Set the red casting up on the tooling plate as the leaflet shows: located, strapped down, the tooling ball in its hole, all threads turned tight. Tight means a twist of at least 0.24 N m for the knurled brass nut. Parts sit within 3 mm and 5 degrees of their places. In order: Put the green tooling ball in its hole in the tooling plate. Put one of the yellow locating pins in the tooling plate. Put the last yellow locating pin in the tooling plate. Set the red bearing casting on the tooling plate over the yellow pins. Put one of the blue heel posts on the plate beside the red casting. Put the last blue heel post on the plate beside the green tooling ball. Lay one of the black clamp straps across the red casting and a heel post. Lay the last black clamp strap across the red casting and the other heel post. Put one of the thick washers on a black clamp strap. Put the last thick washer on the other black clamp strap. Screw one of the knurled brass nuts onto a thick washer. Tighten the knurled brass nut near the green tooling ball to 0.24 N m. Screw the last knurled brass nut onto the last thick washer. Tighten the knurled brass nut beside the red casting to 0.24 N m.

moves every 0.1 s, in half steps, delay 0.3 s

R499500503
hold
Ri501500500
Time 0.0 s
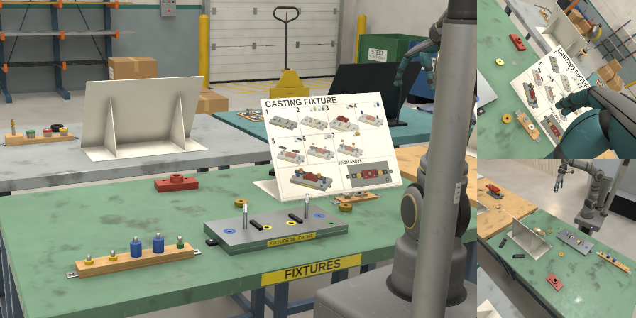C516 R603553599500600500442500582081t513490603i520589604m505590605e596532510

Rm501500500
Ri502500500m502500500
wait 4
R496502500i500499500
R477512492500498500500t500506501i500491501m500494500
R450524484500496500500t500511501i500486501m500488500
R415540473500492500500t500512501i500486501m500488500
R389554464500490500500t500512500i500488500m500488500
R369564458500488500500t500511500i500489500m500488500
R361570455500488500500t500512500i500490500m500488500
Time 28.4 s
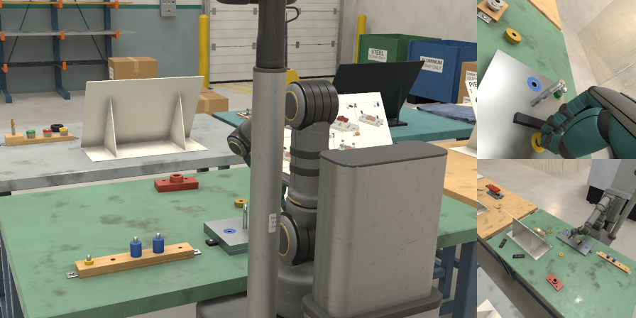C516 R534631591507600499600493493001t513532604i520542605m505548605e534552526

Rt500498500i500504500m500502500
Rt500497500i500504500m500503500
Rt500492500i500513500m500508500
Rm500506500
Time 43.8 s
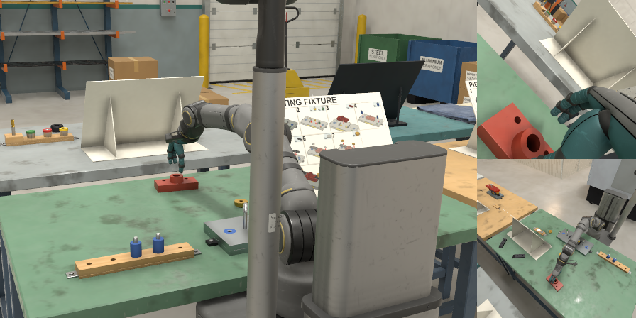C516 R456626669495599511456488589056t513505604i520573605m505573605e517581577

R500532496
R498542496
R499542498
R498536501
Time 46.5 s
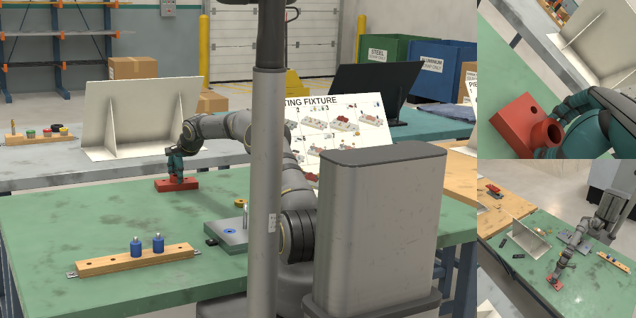C516 R456635669495599511456488589032t512516604i520560606m505560605e517582578

R502462499
R502460499
R502464499
hold
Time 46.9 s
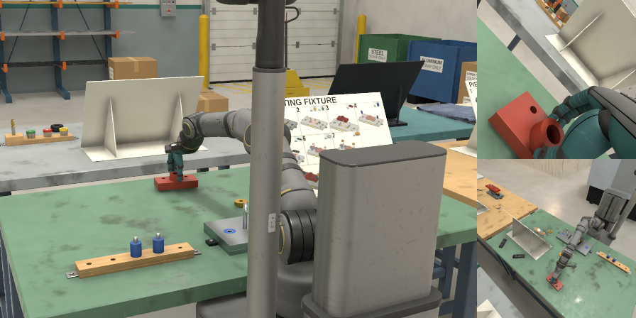C516 R456633669495599511456488589032t512516605i519560605m506560605e517582578

hold
hold
hold
hold
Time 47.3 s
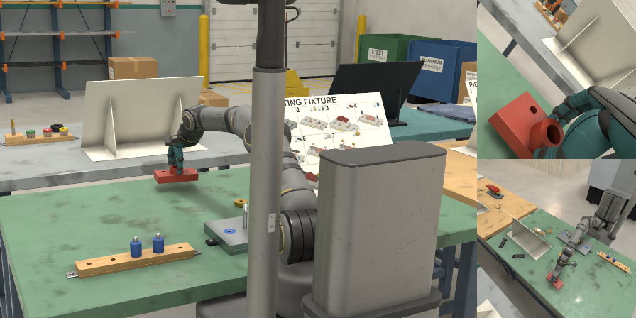C516 R456628669495599511456488589032t512516605i519560605m506560605e517581577

hold
hold
R502494499
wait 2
R502496499 B496498500
B485493500
B470486500
B459481499
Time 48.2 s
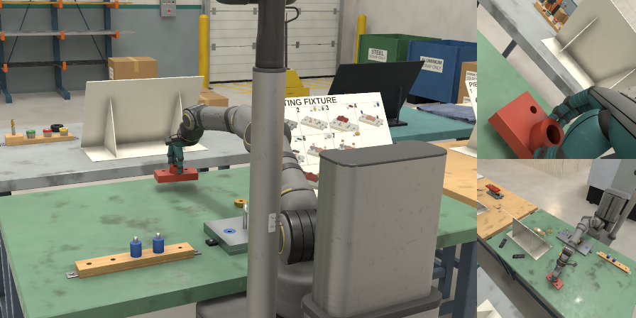C516 R456628669495599511456488589032t512516605i519560605m506560605e517581577

B457480499
B463483500
B476489500
hold
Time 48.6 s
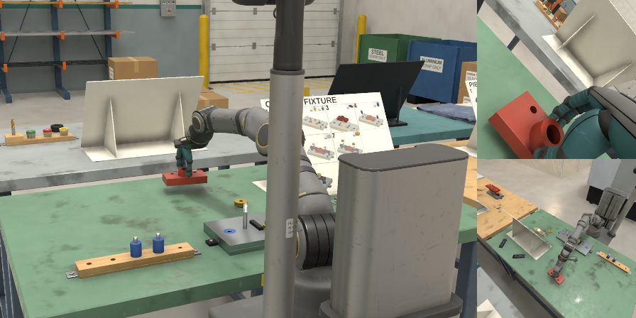C516 R465628661495599511456488589032t512516605i519560605m506560605e526581569

hold
hold
hold
hold
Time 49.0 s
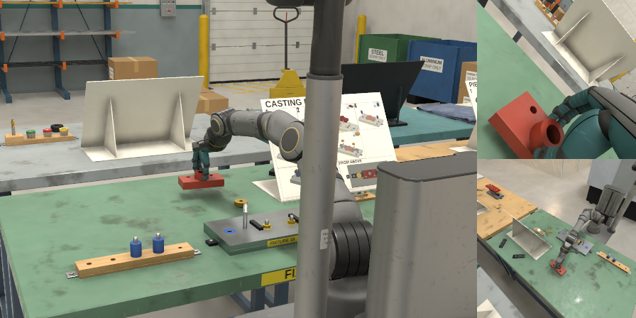C516 R475627654494599511456488589032t512516605i519560605m506560605e535581562

hold
hold
R502490499e500492500
R502474499e500478500
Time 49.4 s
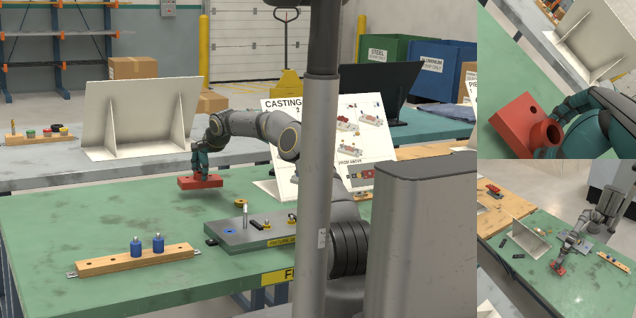C516 R474628654495599511456488589032t512516605i519560605m506560605e535581562

R502456499e500462500
R502438499e500450500
R502430499e499446498
R502434499e499446498
R500442500e500448500
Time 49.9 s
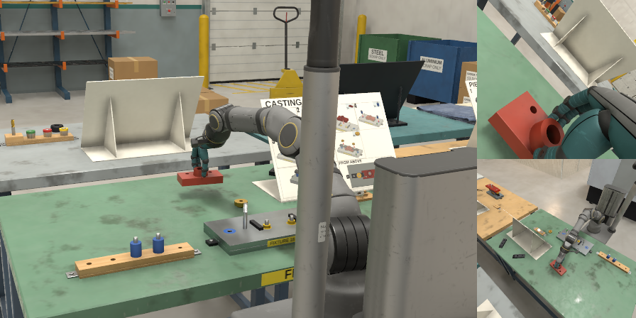C516 R474624654495599511456488589032t512516605i519560605m506560605e535578562

R500444500e500446500
R502448499e500444500
R502458499e500448500
R502474499
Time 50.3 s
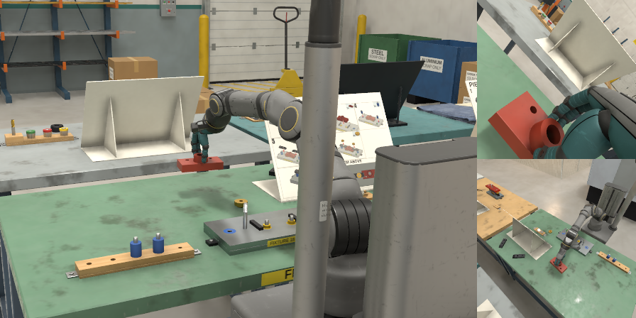C516 R474614654495599511456488589032t512516605i519560605m506560605e535570562

hold
hold
hold
B498500500
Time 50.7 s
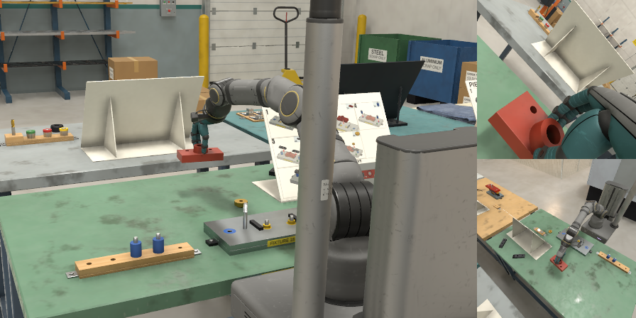C516 R474608654495599511456488589032t512516605i519560605m506560605e535562562

B491500500
B484500501
B484499501
hold
hold
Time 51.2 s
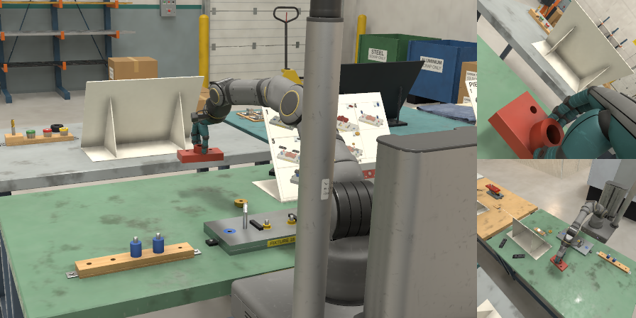C516 R475608654495599511456488589032t512516605i519560605m506560605e536561561

hold
hold
hold
R509490490500514500500
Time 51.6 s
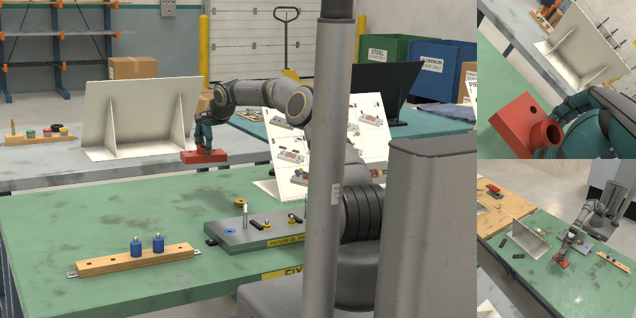C516 R477608649495599511456488589032t512516605i519560605m506560605e538561557

R518486477500532500500
R531488456500560500500
R546494439499584498500
R557500430500604500500
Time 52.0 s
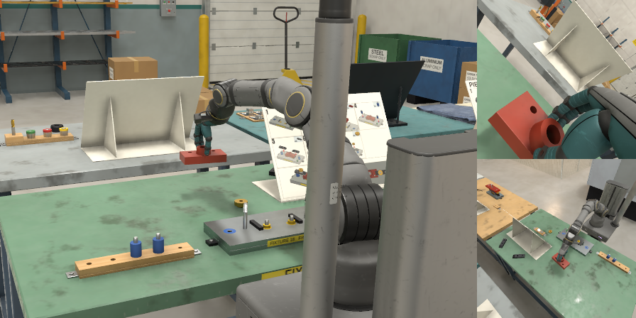C516 R477608649495599511457488590032t512516605i519560605m506560605e537561557

R564500425500614500500
R566502424502618499500
R565504423499618498500
R565506423499618498500
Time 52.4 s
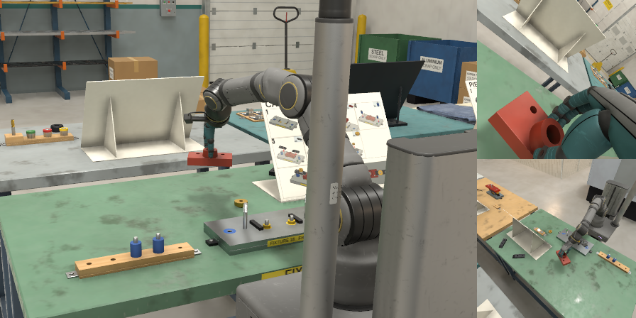C516 R483608641500599511496489599032t512516605i519560605m506560605e532552547

R565508423499618498500
R564508421499618498500
R566510420497618499500
R566510420497618499500t506542481i498479493m498479492e491526525
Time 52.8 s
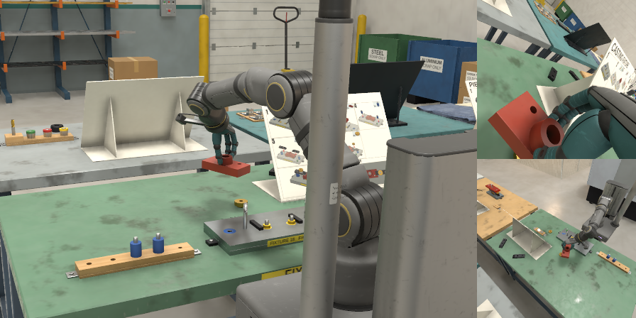C516 R493609628505599509557490581032t512516605i519560605m506560605e526551541

R566510420497618499500
R565510423497618499500
R566512420496618500500m501481493
R565514423496618500500
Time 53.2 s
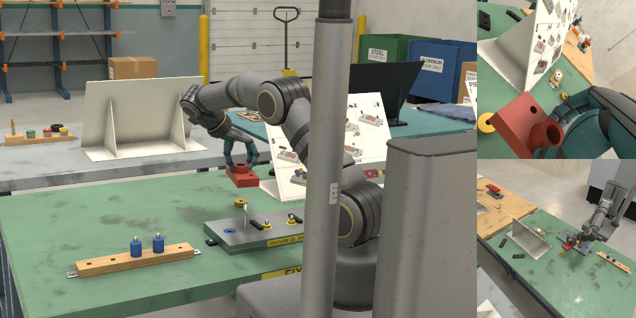C516 R504611616509600503595491529032t512516605i520560605m505560605e522554542

R565516423496618500500
R562522426497612499500t502541481m502481491
R556530433498598501500
R541538452498570501500
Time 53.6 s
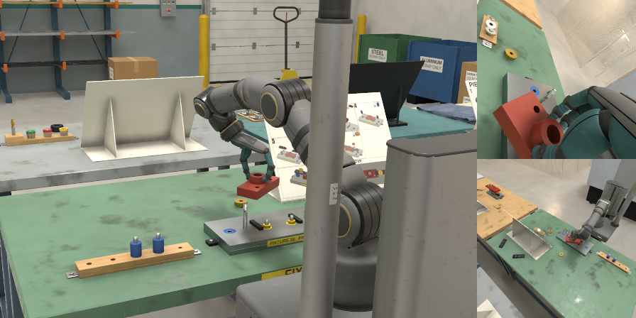C516 R514613603508600497593491464031t515516605i520560605m503559606e525555545

R525540472498542501500
R510530487
Rt501541481m500480491
R501504497
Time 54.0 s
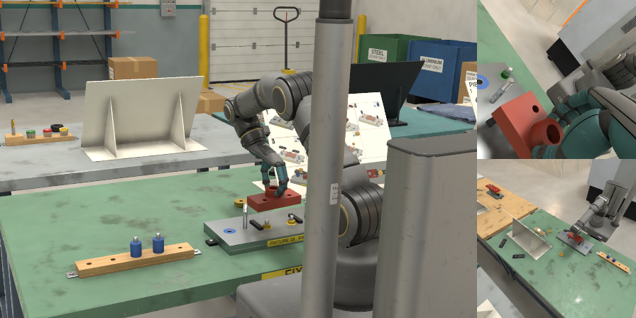C516 R523618592505600493560491420031t515516605i521560605m504560606e530551545

hold
hold
hold
R502498504496496502500
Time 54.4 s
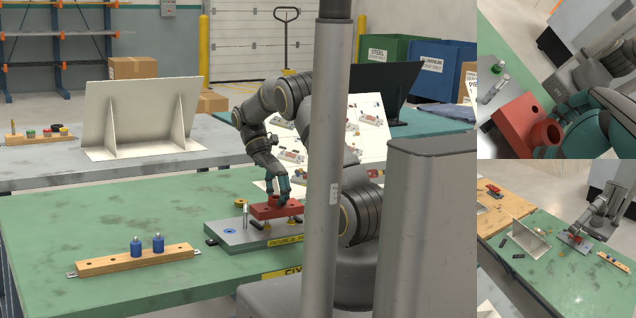C516 R524622590504600492553491416031t513516604i521560605m505560606e530552545

R502502504494494502500
R502504504
R501506502
R503508501
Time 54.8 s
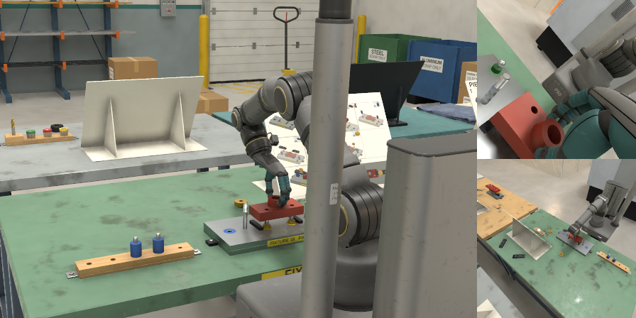C516 R524622590504600492553491416031t511517604i521560605m505561606e530552545

R503510501
R502508499
hold
hold
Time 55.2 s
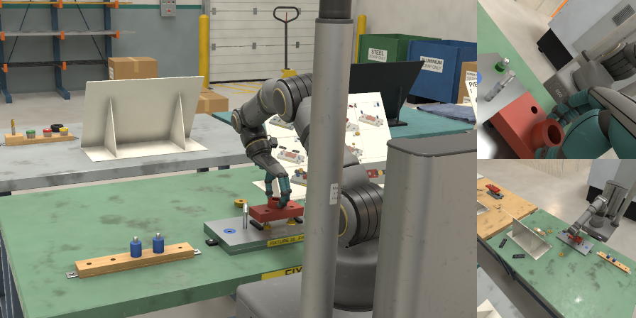C516 R524624591504599490555489417031t511517604i521560605m505561606e530553546

hold
hold
Rt506540481m500478490
R501502502t503522494i498489497m500488496
